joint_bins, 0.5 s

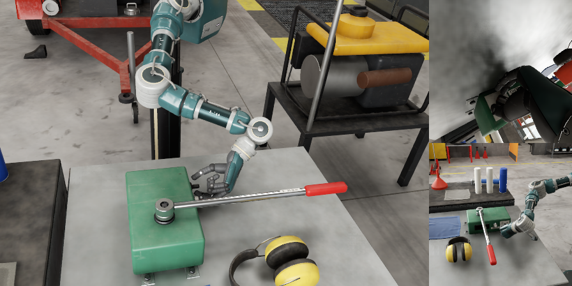R joints 49 60 -60 79 30 -110 4, 424 -537 940, -78 -56 -29, 59 -47 -66, 28, tips 15 25 124, 24 69 125, 7 68 125, -10 40 66, -21 40 59. Torso joints 749. Camera 840 -1214 1660, -39 71 -59, 85 53 7

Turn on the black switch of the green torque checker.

128 128 128 128 128 128 128 50 128 132 128 128 124 128 128 125 128 128 128 128 128 128 128 128
